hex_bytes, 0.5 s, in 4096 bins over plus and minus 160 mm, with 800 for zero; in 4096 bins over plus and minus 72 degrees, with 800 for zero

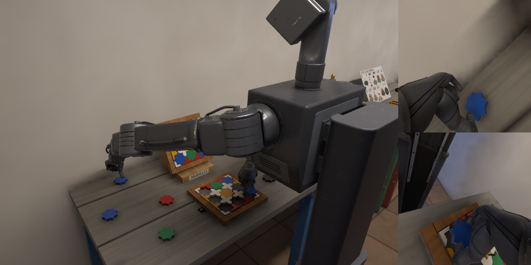R 198 648 872, 0 100 0, -51 0 -86, 27, tips 13 13 91, 13 68 92, 6 37 53, -8 36 47, -18 35 43. L -348 653 994, 0 100 0, 57 0 -82, 32, tips 13 -9 92, 13 -70 92, 5 -37 62, -8 -34 55, -18 -33 50. Base. Camera 695, 0 41 91, 100 0 0

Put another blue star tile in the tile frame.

8007F0807800800800DB28008008008008008008008008008008008008008008008118108068008008009A6800800800800800800800800800800800800800800800800800800
